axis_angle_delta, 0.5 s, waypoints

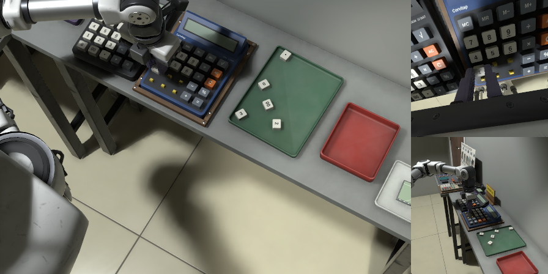R 612 57 50, -1 -1 -100, 6 -100 1, 19. Camera 162 -487 1278, 28 28 -92, 59 -81 -6

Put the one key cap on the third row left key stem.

position: 0.0 0.0 -0.4; rotation: 0.31 -0.88 0.37 0.1; gripper: 3.4
